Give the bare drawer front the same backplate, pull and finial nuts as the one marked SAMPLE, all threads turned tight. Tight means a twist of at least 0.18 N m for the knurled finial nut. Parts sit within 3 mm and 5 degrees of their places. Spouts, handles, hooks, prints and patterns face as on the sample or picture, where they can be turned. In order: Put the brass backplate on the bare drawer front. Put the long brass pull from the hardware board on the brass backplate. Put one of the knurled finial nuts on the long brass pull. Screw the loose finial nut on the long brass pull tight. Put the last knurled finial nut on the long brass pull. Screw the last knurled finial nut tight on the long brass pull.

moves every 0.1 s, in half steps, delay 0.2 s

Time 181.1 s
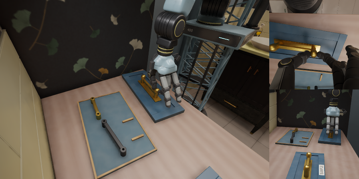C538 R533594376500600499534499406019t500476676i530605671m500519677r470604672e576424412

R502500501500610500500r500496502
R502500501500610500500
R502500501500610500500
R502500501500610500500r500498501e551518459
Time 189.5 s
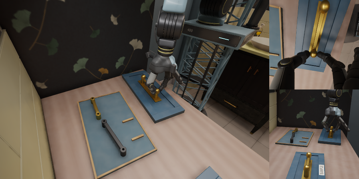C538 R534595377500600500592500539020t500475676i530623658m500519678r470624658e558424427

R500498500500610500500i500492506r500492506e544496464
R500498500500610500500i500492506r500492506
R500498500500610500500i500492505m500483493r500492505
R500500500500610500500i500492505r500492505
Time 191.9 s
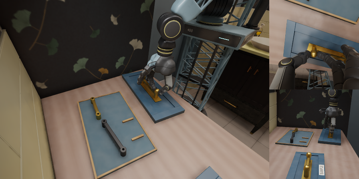C538 R533595377500600500451500587019t500477676i530596676m500519678r470595676e611440385

R502498501500594500500e536532474
R502498501500592500500
R502500501500592500500
R501500503500592500500e532532478
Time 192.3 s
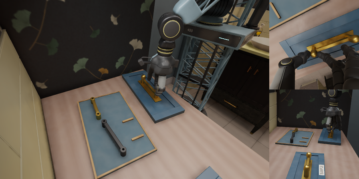C538 R534595377500600500516500599019t500477676i530596676m500519678r470595676e618446380

R502500501500586500500
R502498501500574500500
R499498502500554500500
R499500502
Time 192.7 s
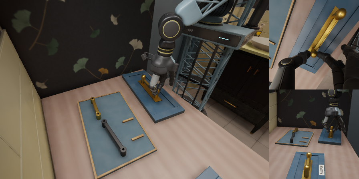C538 R534595377500600500570500571019t500477676i530596676m500518677r470595676e623451376

R499498502500508500500
R499498502500500500500
hold
Rt500509497m500487495
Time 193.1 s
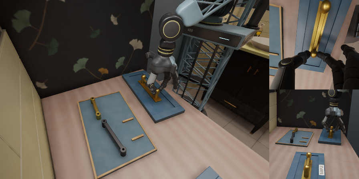C538 R534595377500600500582500557019t500477676i530596676m500519678r470595676e624452376

Rt500504499m500495499
R499498502500498500500t500499500m500501500
hold
R499498502500496500500t500499500
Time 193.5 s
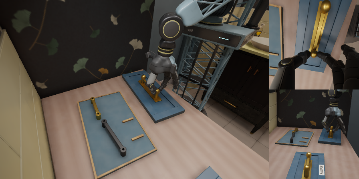C538 R534595377500600500582500558021t500476676i530596676m500520678r470595676e624452376

R500498500500484500500t500499500m500500499e500500500
R500500500500470500500t500497500m500502500
R500500500500446500500t500495500m500504500
R499500502500424500500t500497500
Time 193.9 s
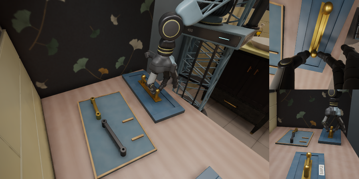C538 R534595377500600500575500566024t500474676i530596676m500521678r470595676e623452376

R497498501500410500500t500499500i500512494m500504500r500512494e474472518
R500500500500406500500i500520489r500520489
R500500500500406500500i500520488r500520488
R499498502500404500500i500515489r500516489e467470523
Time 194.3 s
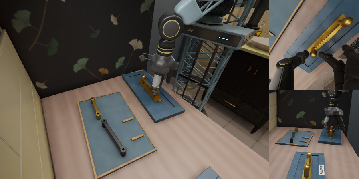C538 R534595377500600500526500597031t500471676i530606670m500526678r470606671e618446380

R497498501500402500500i500510492r500511491
R499500497500402500500i500507494r500507494
R500500500500404500500
R500498500500404500500i500502498r500502498e465472527
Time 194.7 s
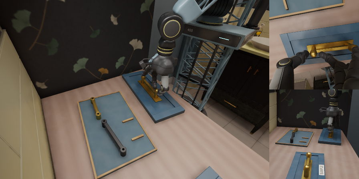C538 R533595377500600500459500591032t500471676i530622659m500526678r470622659e611440385

R500498500500402500500
R500500500500398500500r500501499
R500500500501396498500
R500500500501396498500e458476532
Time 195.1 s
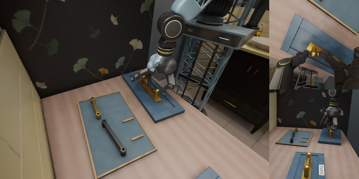C538 R533595377500600500410500544032t500471676i530624657m500526678r470624657e603434391

R501500498500394500500
R501500498500390500500
R499498502500388500500e454478535
R500498500498386499500
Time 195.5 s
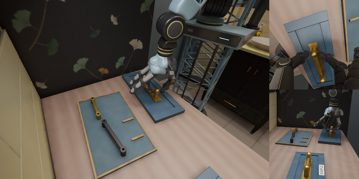C538 R533595376500600500405500470032t500471676i530624657m500526678r470624657e594429398

R503500499499384497500
R500500500500384500500e455486537
R499500502500384500500
R502500501500384500500
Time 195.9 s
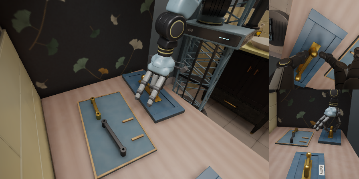C538 R533595376500600500457500410032t500471676i530624657m500526678r470624657e584425405

R499498502500384500500
R501498503500384500500e458494537
R502500501501384498500
R502500501501384498500
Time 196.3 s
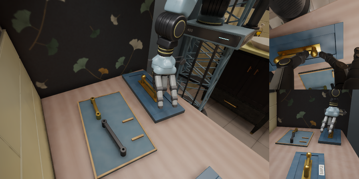C538 R533594377499600500527500404032t500471676i530624657m500526678r470624657e577424411

R499500502498384499500e456498536
R501500503498384499500
R502500501500384500500
R498500499500384500500
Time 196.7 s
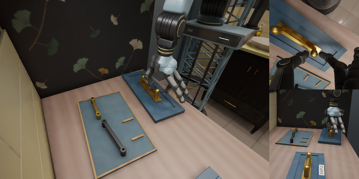C538 R534594377500600500593500464032t500471676i530624657m500526678r470624657e567423420

R497500501500384500500
R499500502500384500500
R499500502500384500500e454510539
R500500500498384499500
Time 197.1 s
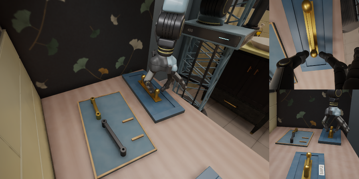C538 R534595377499600500589500545032t500471676i530624657m500526678r470624657e557424428

R499498502498408499500e463510532
R499500502500452500500
hold
hold
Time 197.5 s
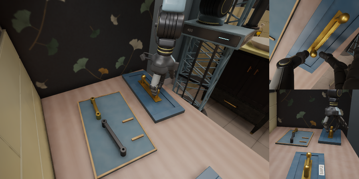C538 R533594377500600500546500589032t500471676i530624657m500526678r470624657e550426434

hold
hold
hold
Rt500504500m500497500
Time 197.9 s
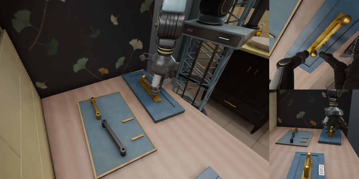C538 R533595377499600500546500589032t500471676i530624657m500526678r470624657e550426433

R501500498t500506500m500495500e491504509
R501500498500502500500t500506500e486506513
R500500500501506498500t500501499m500495500
R501498503501516498500m500495500
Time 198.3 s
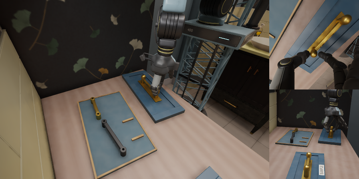C538 R533595377499600500547500589025t500475676i530624657m500523678r470624657e550426434

R502498501500532500500t500505499i500499501m500496499r500500501
R503500499500564500500t500510497i500494505m500491496r500495505
R500500500500594500500t500514496i500493506m500485494r500493506
R500500500500610500500i500492506m500485494r500491508
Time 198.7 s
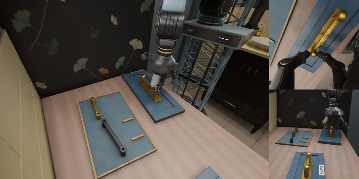C538 R534594377500600500566500575021t500476676i530623658m500520678r470624658e551426433

R502500501500614500500t500513496i500492506r500492506
R502500501500614500500i500492506m500485494r500492506
R502500501500612500500t500512496i500492505r500492506e549492458
R502500501502612501500i500492505r500492505
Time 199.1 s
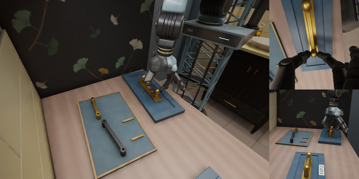C538 R534595377500600499600500505019t500477676i530613666m500519677r470613666e559424426

R503500499503612499500i500492505r500495503
R503500499501614498500i500492505
R500500500500614500500i500492504r500496502
R500500500500612500500
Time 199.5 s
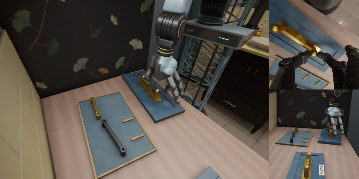C538 R534595376500600500574500432019t500477676i530603672m500520677r470606671e568423419

R501500498502612501500i500495502m500484494r500495502
R500500500500612500500i500496502r500496502
R500500500500614500500r500495502e550508461
R500500500500614500500r500495502
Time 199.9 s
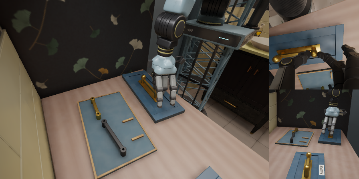C538 R534595376500600500503500400019t500477676i530596675m500520677r470600674e576424412

R500500500502612501500
R500500500502612501500
R500500500500612500500
R497500501500614500500
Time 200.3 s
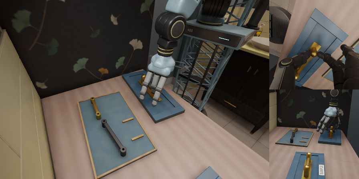C538 R534595376500600500430500429019t500478676i530594676m500520677r470596676e586426404

R499500502500612500500
R499500502500610500500e551522459
R499500502502608501500
R499500502502606501500
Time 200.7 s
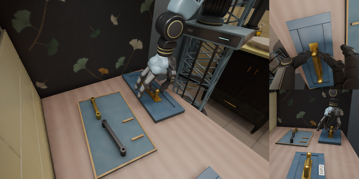C538 R534595376501600500400501500019t500478676i530594676m500520677r470596676e595430397

R499500502502604501500
R499500502499602502500
R499500502499600502500
R501500503500598500500e544530469
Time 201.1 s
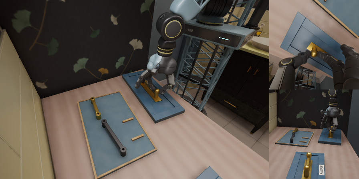C538 R534595376500600500426500567019t500477676i530594677m500520677r470596676e604435390

R501500503500598500500
R501500503502598501500
R501500503502596501500
R501500503500596500500e537534472
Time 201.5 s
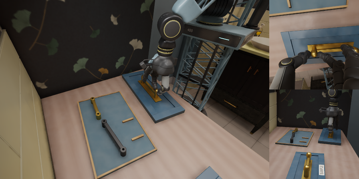C538 R534595377500600500487500599019t500477676i530594677m500520677r470596676e612441384

R501500503500594500500
R502500501500594500500
R502500501500588500500
R502500501500576500500e526530482
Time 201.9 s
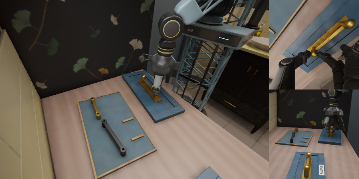C538 R534595377500600500551500586019t500477676i530594677m500520677r470596676e619447379

R502500501500556500500
R502500501500530500500
hold
hold
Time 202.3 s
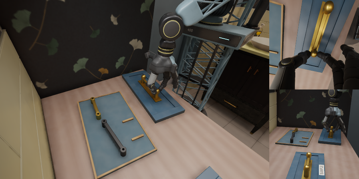C538 R534595377500600500581501558019t500477676i530594677m500520677r470596676e623451376

R500496500t500510497m500486495r500499501
R500494500t500504499m500494498r500499500
R502494501501496498500t500499500m500501500r500500499
R502494501501494498500r500501500
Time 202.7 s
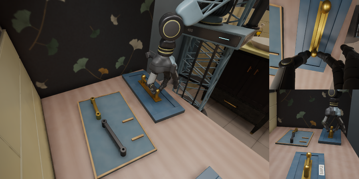C538 R534594377500600500582500558020t500477676i530594677m500520678r470595676e623451376

R500496500500484500500r500501500
R499500502500470500500t500499500m500501500
R499500502500444500500t500498500m500503500
R499500502500422500500t500495500m500504500e478476516
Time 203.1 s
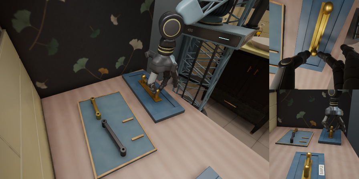C538 R534594377500600500574500567022t500476676i530594677m500521678r470596676e622449377

R500500500500410500500
R500500500500406500500i500511494m500502500r500511494
R498498499500406500500t500499499i500517491m500502500r500519489e467468523
R497500501500406500500i500517490r500520488
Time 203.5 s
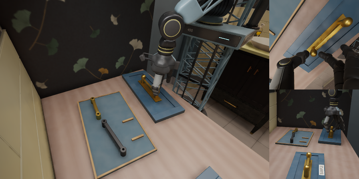C538 R534594377500600500524500597030t500471676i530597675m500525678r470598675e617444381

R500500500500406500500i500516489r500517488
R500500500500404500500i500514490r500511492e465472527
R500498500500402500500i500511492r500507494
R500498500500400500500
